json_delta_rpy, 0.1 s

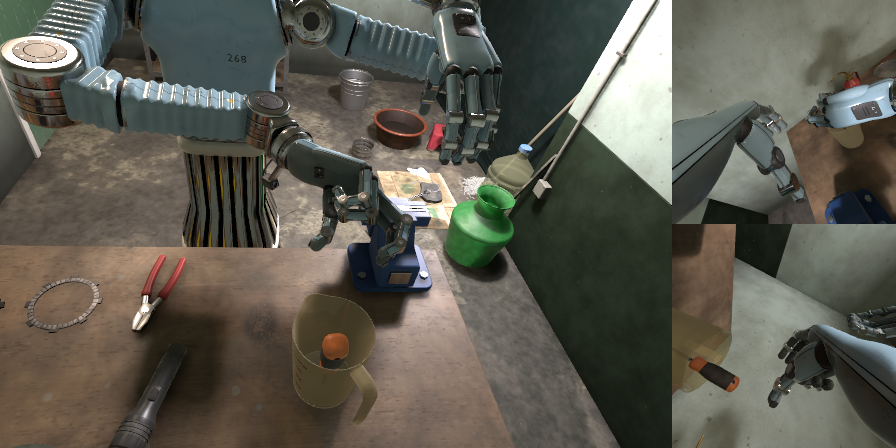R 577 217 269, 94 -24 -23, 25 97 1, 70, tips 16 46 128, 26 132 127, 7 133 127, -9 63 71, -20 61 63. L 436 350 369, 0 0 -100, -100 0 0, 108, tips 16 -23 126, 25 -155 127, 6 -155 127, -11 -156 122, -28 -156 103. Camera 920 112 631, -72 17 -68, 11 99 13

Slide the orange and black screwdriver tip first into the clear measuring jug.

{"done": true}
